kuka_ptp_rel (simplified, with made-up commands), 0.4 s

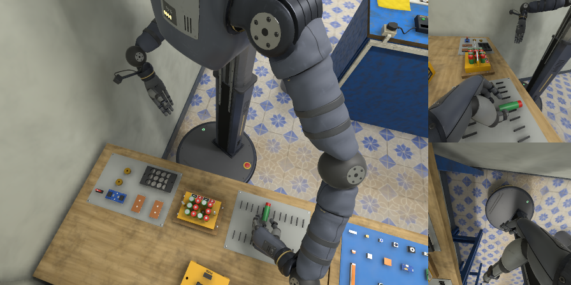R joints -45 9 0 122 39 -75 95, 175 -112 71, 9 92 -37, -8 -36 -93, 96, tips 15 -12 123, 21 106 124, 4 106 125, -13 107 122, -28 104 102. L joints 6 52 -26 46 107 -94 -88, 237 444 39, -61 -29 -74, -42 91 -1, 14, tips 15 -26 124, 15 -68 126, 7 -43 74, -10 -40 66, -22 -39 59. Torso joints 875. Base. Camera 424 392 847, -31 -30 -90, -68 73 -1

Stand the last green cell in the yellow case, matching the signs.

R: PTP_REL {A1 0.13, A2 0.00, A3 -0.01, A4 -0.03, A5 -0.01, A6 -0.11, A7 0.08}
L: PTP_REL {A1 1.31, A2 -0.97, A3 -0.43, A4 -2.24, A5 -0.85, A6 -0.89, A7 -0.90}
L: GRIP(14.3)
